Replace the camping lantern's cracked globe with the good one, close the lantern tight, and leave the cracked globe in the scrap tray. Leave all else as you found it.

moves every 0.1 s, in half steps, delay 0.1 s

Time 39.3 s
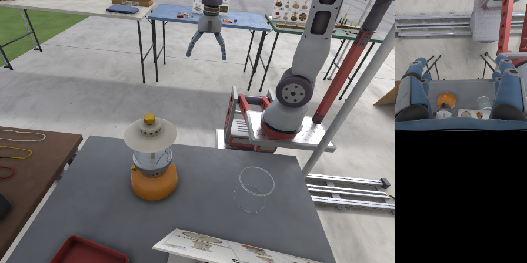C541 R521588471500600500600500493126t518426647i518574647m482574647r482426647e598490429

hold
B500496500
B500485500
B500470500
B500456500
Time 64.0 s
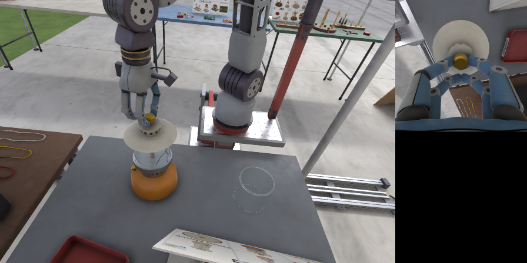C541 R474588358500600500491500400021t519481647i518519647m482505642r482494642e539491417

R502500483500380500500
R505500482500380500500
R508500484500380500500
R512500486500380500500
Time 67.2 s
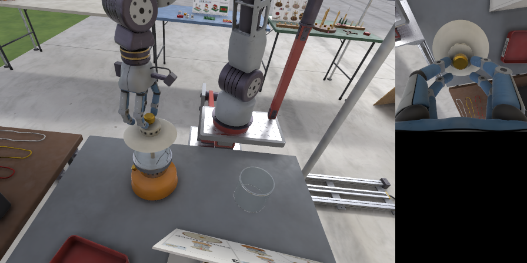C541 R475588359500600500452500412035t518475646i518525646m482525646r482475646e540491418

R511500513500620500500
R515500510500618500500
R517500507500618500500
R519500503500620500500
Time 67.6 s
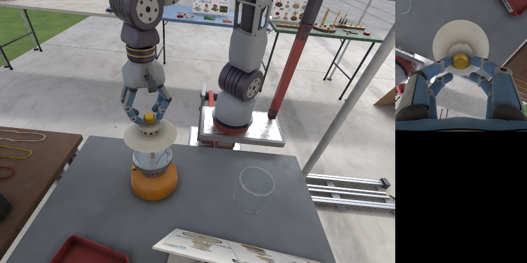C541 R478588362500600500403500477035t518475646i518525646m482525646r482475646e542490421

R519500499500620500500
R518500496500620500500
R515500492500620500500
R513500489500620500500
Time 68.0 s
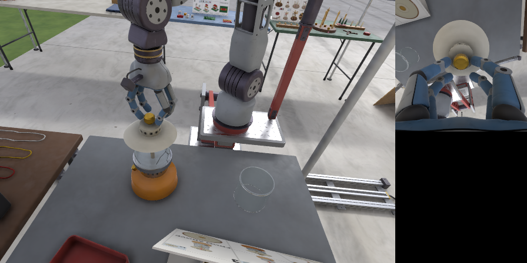C541 R481588361500600500418500557035t518475646i518525646m482525646r482475646e544490422

R512500486500618500500
R508500484501618498500
R505500482500616500500
R501500485500596500500
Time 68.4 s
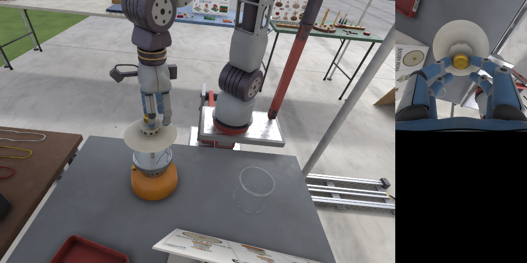C541 R483588358500600500487500599035t518475646i518525646m482525646r482475646e544490421

R501500489500570500500
R500500496500540500500
hold
R500500500
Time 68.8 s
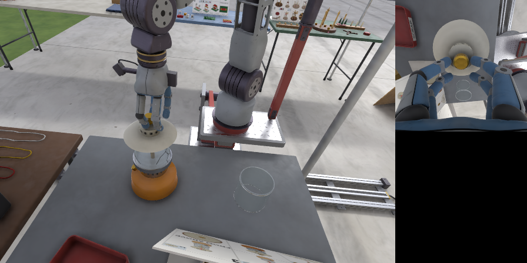C541 R483588356500600500520500598035t518475646i518525646m482525646r482475646e543490420

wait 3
Rt500503500i500497500m500497500r500503500
Rt500506500i500494500m500495500r500507500
Rt500509500i500491500r500505500
Rt500504500i500496500m500495500r500505500
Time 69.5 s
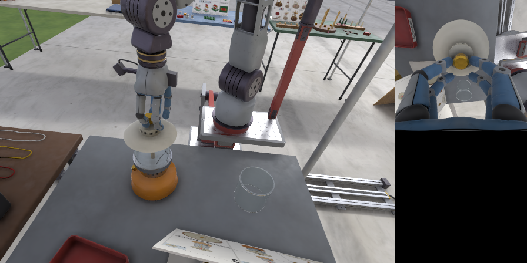C541 R483588356500600500520500598025t518480646i518521646m482521646r482480646e543490420

Rt500499500i500501500m500495500r500505500
hold
Rt500508498i500490497m500493497r500507497
Rt500515495i500480493m500485493r500515493
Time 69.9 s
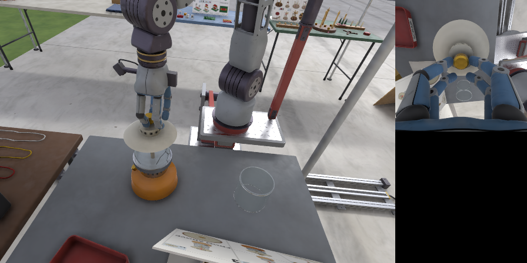C541 R483588356500600500520500598024t518480646i518521646m482516646r482485646e543490420

Rt500519493i500474489m500480490r500520490
Rm500485493r500515493
R501500503500488500500t500518492i500474489
R501500507501466498500
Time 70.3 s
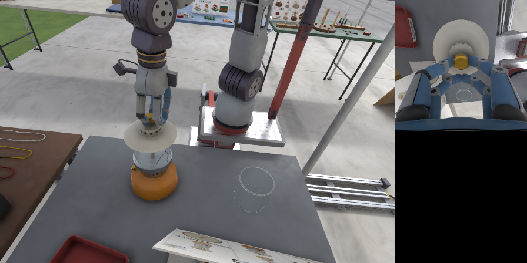C541 R483588356500600500517500599021t518482646i518519646m482506641r482495641e543490420

R499500511501436498500
R497500514500406500500
R495500518500386500500
R492500516500380500500
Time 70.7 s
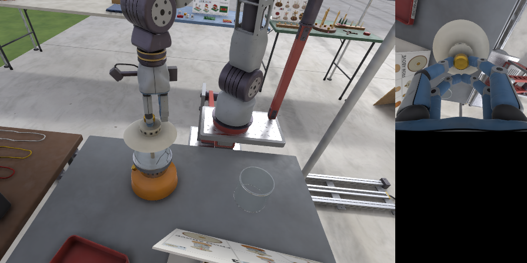C541 R483588359500600500459500591021t518482646i518519646m482506641r482495641e544490421

R488500514500380500500
R484500512500380500500
R482500508500380500500
R482500504500380500500
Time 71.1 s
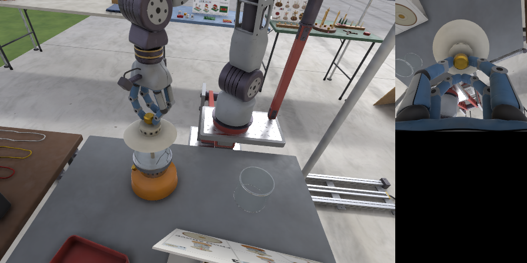C541 R480588362500600500405500530021t518482646i518519646m482506641r482495641e544490421

R482500500498380499500
R481500497498380499500
R483500493500380500500
R485498490500380500500
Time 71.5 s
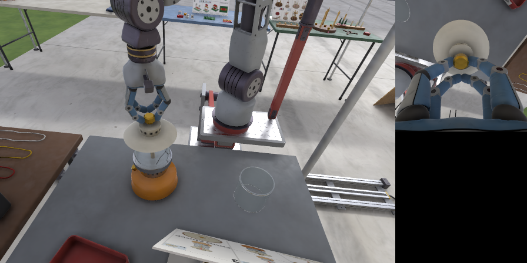C541 R476588361500600500414500449021t518482646i518519646m482506641r482495641e541490420

R487500486500378500500
R491500484500378500500
R494500481500380500500
R499500481498380499500
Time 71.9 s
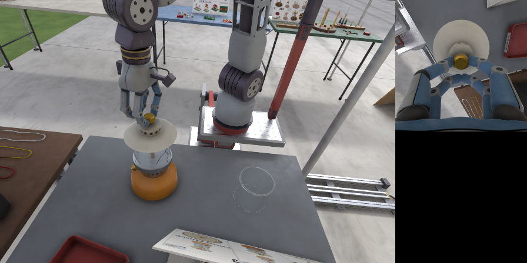C541 R474588358500600500481500402021t518482646i518519646m482506641r482495641e539491417

R500500482498380499500
R505500482500380500500
R508500484500380500500
R512500486500380500500
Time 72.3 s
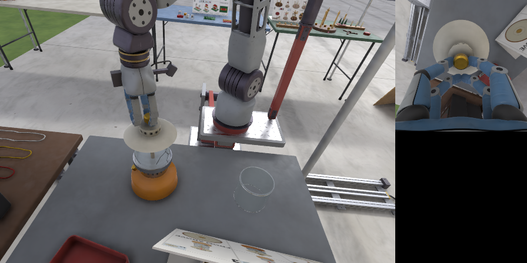C541 R475588355500600500561500421021t518482646i518519646m482506641r482495641e538491416

R515498490498380499500
R517498493498380499500
R518500496500380500500
R519500499500380500500
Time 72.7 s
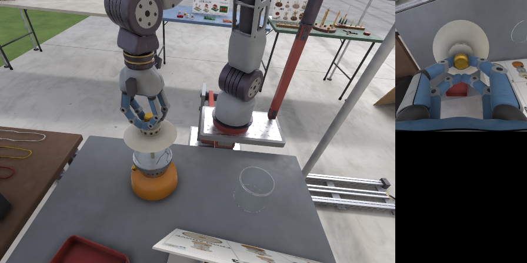C541 R478588353500600500600500492021t518482646i518519646m482506641r482495641e539491416

R517500502500392500500
R513500505500414500500
R507500504500446500500
R504500502500476500500
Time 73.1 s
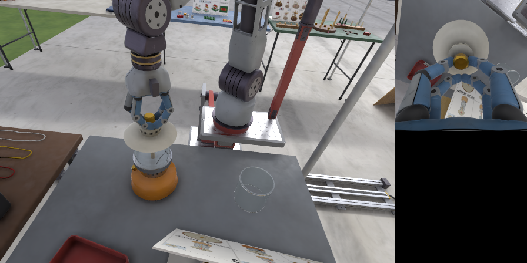C541 R481588353500600500586500551021t518482646i518519646m482506641r482495641e541491417

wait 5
R502500501
hold
hold
R500500500501502498500t500510497i500487496m500495498r500505498
R500500500500510500500t500501500i500500501m500499500r500501500
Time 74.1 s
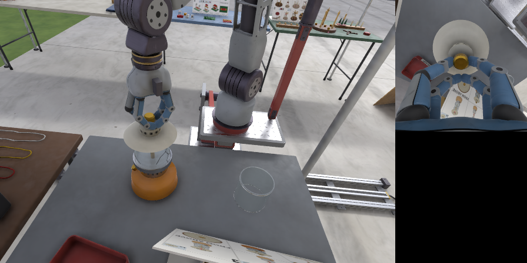C541 R481588354500600500585500553021t518481646i518519646m482506641r482495641e541491417

R496500498500528500500t500499500i500501500m500501500r500499500
R495500497500550500500
R488502496500580500500t500500499i500501499m500501499r500499499
R485500499500604500500m500501500r500499500
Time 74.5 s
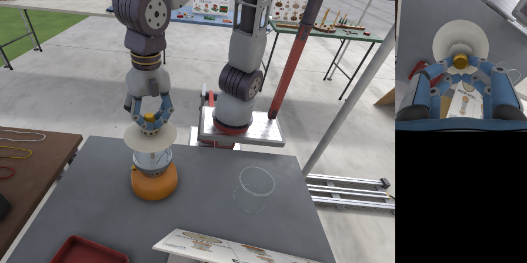C541 R480588353500600500595500531026t518479647i518521647m482508642r482493642e540491417

R481500501500618500500t500497500i500505500m500505501r500495501
R482500504500620500500t500494500i500506500m500512503r500488503
R485500508500620500500i500504500m500514504r500486504
R485500510500620500500t500498500m500511503r500488503
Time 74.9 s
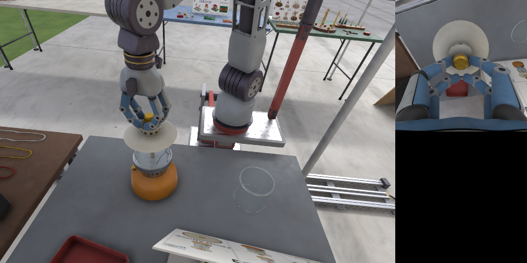C541 R477588354500600500588500452035t518474647i518525646m482515643r482485644e539491416

R488500514500620500500t500501500m500507502r500492502
R492500516502618501500m500504501
R496500516502618501500
R498500517500620500500
